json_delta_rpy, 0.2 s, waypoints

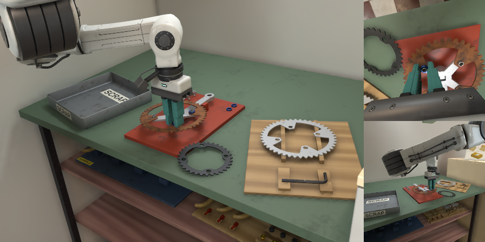R 639 104 65, -1 0 -100, -25 97 0, 16. Base. Camera 131 -680 575, 49 72 -48, 80 -60 -9

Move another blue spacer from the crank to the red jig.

{"arm": {"position": {"x": 1.5, "y": -0.1, "z": 9.7}, "rotation": {"roll": 0.1, "pitch": 0.0, "yaw": 0.0}, "grip": 0.00}}
